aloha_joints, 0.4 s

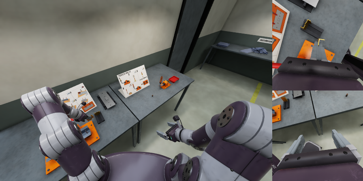R joints 35 -15 40 146 98 41 14, 294 -175 1111, 55 41 -73, 59 -81 -1, 94. L joints 45 37 16 102 53 30 53, 414 415 1010, 34 -22 -91, -56 -83 -1, 1. Torso joints 830. Base. Camera 24 4 1710, 73 2 -69, 3 -100 0
[0.782, 0.653, 0.278, 1.780, 0.927, 0.520, 0.929, 0.01, 0.608, -0.262, 0.695, 2.543, 1.714, 0.711, 0.251, 1.00, 0.830, 0.000, 0.000, 0.000]

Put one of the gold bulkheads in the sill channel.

[1.060, 0.496, 0.342, 1.926, 1.050, 0.456, 0.911, 0.00, 0.607, -0.263, 0.695, 2.543, 1.715, 0.711, 0.252, 1.00, 0.830, 0.000, 0.000, 0.000]
